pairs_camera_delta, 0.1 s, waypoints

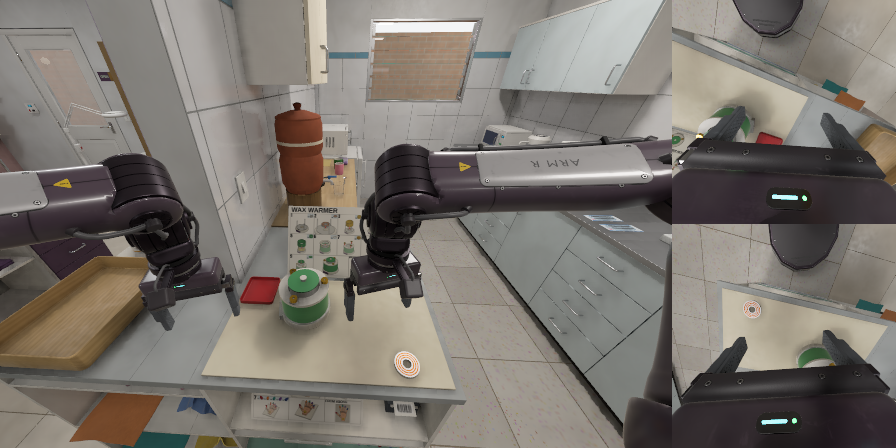R 85 163 451, 0 85 53, -97 14 -22, 110. L -259 178 444, 0 85 53, -97 14 -22, 110. Base. Head -15 32. Camera 714, 0 -85 -53

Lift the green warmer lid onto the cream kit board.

R: position x=+0 y=+0 z=+1 rotation rx=-0.1 ry=+0.0 rz=+0.0 | L: position x=+0 y=+0 z=+1 rotation rx=-0.1 ry=+0.0 rz=+0.1 | base forward=+6 left=+0 turn_left=-1.8
